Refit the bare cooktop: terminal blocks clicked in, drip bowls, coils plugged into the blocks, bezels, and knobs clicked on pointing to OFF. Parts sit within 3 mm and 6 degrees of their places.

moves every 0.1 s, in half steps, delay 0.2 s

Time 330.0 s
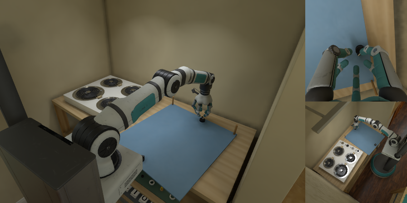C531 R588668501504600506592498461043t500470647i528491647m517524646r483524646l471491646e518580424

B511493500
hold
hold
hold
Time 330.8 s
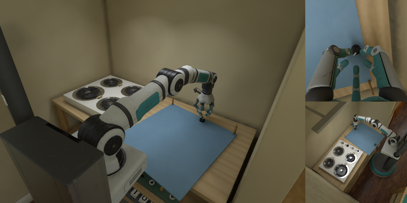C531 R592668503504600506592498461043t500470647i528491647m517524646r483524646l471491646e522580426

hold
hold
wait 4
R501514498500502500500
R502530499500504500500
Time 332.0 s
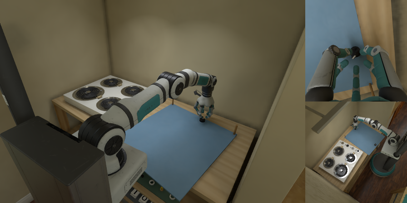C531 R592674503504600505591498459043t500470647i528491647m517524646r483524646l471491646e523585427

R501506498
R499502498
hold
hold
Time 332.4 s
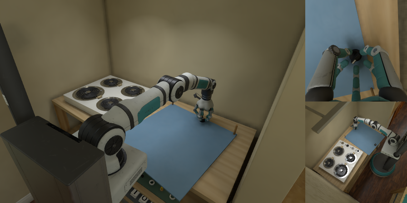C531 R592679503504600505591498459043t500470647i528491647m517524646r483524646l471491646e524588427

Rt500502500i499501500r500499500l501500500
R499500498t500506500i495502500m498497500r502496500l504501500
hold
R499500496t500506500i495502500m498497500r503497500l504502500
R499500496t500506500i495502500m498497500r503497500l504502500
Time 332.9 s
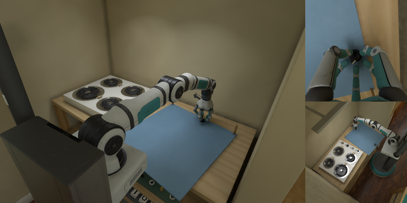C531 R592679503504600505591498459038t500474647i526492647m517523646r484522646l473491646e523589427

Rt500505500i495502500m498497500r503497500l504502500
R499500498t500506500i495501500m498497500r502496500l504501500
R499500498t500506500i495501500m497496500r502496500l504501500
R499502498t500506499i495502499r503496500l504501500
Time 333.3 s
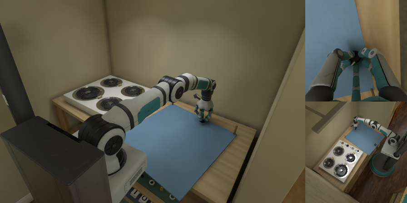C531 R593680503504600505591498459028t500481647i520494647m514520646r487519646l478493646e524589427

Rt500506499i494502499m497496500r503496500l505501500
R497502497t500505500i500500499m497496500r500500499l499500500
Rt500501500m497496500r499500499l499500500
Rt500499500m497496500
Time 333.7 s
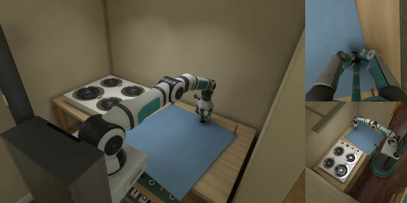C531 R592680503504600505591498459018t500488647i517495647m511516647r489516647l482493647e524589427

Rm497496500
Rm497496500r499500500
Rm497496500
Rt500503498i496501498m497496497r502496498l504502498
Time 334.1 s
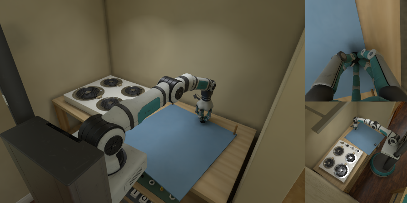C531 R592680503504600505591498459015t500488647i518494646m508511647r488517646l481493646e524589427

Rt500509495i488504494m492489492r508489494l512505494
Rt500515491i481506488m488483485r512483488l519507488
Rt500515491i481506488m488482485r511483488l519507488
Rr508485490l515508490
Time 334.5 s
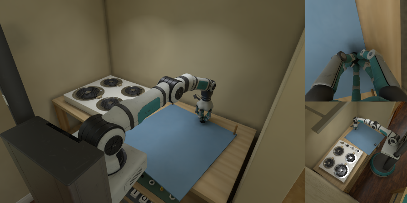C531 R592680503504600505591498459010t500489645i515495645m506510646r491515645l485494645e524589427

Rt500513492m490482486r507485491l513508491
Rm491482487l512509492
hold
hold
R499482498
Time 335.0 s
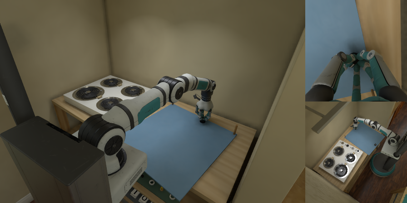C531 R592681503504600505591498459008t500490645i514496644m505510646r493514644l487493644e524589427

R499464498500496500500m492481487r506485491l512510492
R496448499500480500500
R494444500500462500500
R489452501500442500500
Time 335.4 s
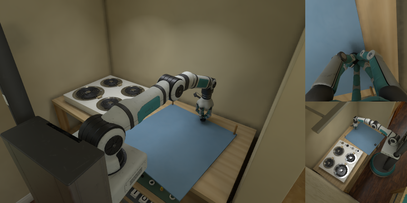C531 R592676503504600505592498462008t500490645i514496644m505510646r493514644l487494644e523587427

R487462501498426501500m493480486l512511491
R487470502498418501500
R487474502498416501500
R485476502498418499500
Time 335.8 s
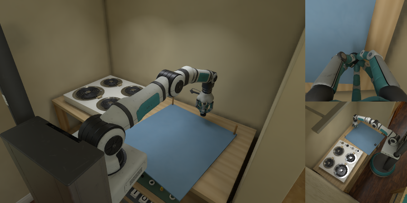C531 R590666504501600505600498508008t500490645i514496644m506509646r493514644l487494644e523581426

R485476502498418499500
R485476502498416499500t501514491m494480486r505484491l511512491
R487478502498416499500
R487476502498418499500
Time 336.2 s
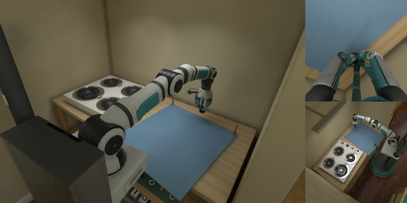C531 R587661505498600504576499565008t500490645i514496644m506509646r493514644l487494644e522581427

R485478502498418499500
R485476502499416498500t501514492m495479487r504484491
R485476502501416498500t501514492l510513492
R485476502501418498500t501514492
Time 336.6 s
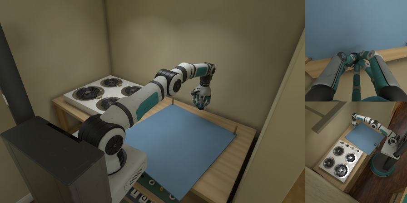C531 R584657506498600501523500597008t500490645i514496644m506509645r493514644l487494644e521581428

R487478501501422498500t501514491m495479486
R487480501501432498500t501514491
R489484501501444498500t501514491m496478486
R492488500501462498500t502514491r503483491
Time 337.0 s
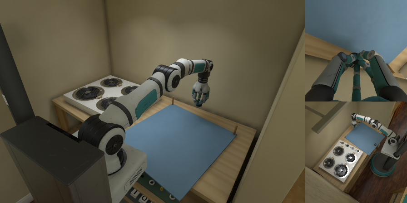C531 R582652507499600500463500593008t500490645i514496644m506509646r493514644l487494644e518577428

R494494498500478500500t502514491
R499496498500488500500t502514491l510513492
Rt502514491
Rt502514491l510514492
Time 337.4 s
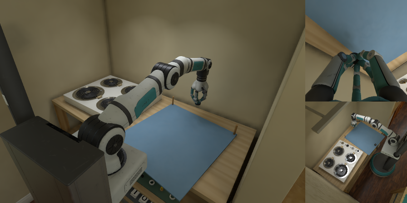C531 R580651508500600500441500581008t500490645i514496644m506509646r493514644l487494644e517574428

Rt502514491
Rt502514491m497478486
Rt502514491r502483491
R499498496t502514490i482505488m497477486
Rt502514490l509514491
Rt502514490
R499498496t502514491i482506488l509515492
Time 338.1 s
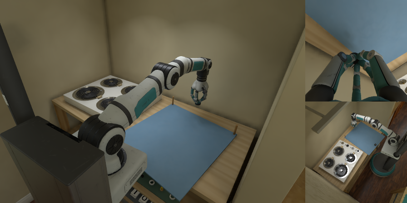C531 R580650508500600500440500580008t500490645i514496644m506509646r493514644l487494644e517574428

Rt502514491
Rt502514491r501482491
Rt502514491 B500502500
Rt502514491 B501509500
Rt502514491 B502520500
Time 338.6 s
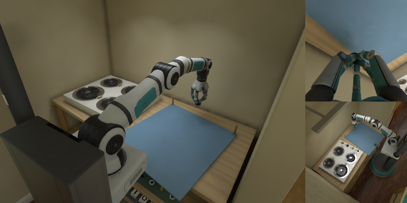C531 R581651508500600500440500580008t500490645i514496644m506509646r493514644l487494644e517574428

Rt503514491 B503531500
Rt503514491 B504540500
Rt503514491 B505547500
Rt503514491r500482491 B505554500
